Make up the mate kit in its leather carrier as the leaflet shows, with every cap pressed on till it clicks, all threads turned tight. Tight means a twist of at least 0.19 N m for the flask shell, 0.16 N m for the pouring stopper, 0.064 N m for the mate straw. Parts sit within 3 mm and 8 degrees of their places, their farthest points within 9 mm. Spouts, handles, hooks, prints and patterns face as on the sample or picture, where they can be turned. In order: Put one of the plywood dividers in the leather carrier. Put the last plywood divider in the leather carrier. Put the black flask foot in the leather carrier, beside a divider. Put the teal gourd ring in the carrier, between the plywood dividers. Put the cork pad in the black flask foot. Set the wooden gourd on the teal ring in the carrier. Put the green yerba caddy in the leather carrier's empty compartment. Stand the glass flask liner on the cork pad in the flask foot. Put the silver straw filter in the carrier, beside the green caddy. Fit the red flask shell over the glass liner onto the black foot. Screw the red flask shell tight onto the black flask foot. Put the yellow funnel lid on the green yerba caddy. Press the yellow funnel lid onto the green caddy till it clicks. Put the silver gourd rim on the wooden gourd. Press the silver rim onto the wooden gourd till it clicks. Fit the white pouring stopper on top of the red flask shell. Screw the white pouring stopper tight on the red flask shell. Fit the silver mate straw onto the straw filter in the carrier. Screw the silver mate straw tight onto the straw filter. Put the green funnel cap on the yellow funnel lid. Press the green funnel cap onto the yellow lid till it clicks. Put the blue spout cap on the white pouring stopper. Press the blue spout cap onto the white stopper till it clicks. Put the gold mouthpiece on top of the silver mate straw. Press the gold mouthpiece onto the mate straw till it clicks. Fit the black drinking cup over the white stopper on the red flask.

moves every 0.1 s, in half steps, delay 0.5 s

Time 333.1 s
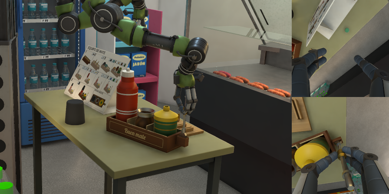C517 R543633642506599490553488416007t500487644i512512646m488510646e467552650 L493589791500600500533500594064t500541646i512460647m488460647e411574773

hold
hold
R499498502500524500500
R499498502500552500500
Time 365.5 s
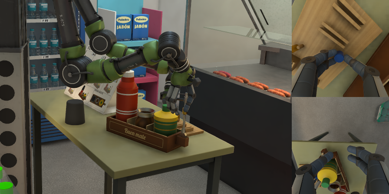C517 R537623612500600500423500437032t500475645i512524646m488524646e445597623 L531666697500600500464500407013t500514645i512484647m488485647e455587730

L447378485500466500500
L443378485499464502500
L441380484499464502500
L438382485499464502500
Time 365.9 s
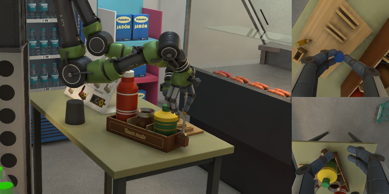C517 R537623612500600500423500437032t500475645i512524646m488524646e445597623 L530655697500600500469500405013t500514645i512484647m488485647e451590730

L435384488500466500500
L428388487500466500500
L422392486500466500500
L412402484499466502500
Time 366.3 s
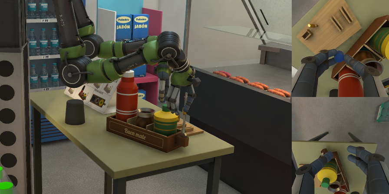C517 R537623612500600500423500437032t500475645i512524646m488524646e445597623 L522635694500600500488500401013t500514645i512484647m488485647e441594731

L405412485499468502500
L403434484499472502500
L410456485499476502500
L431484486501482503500
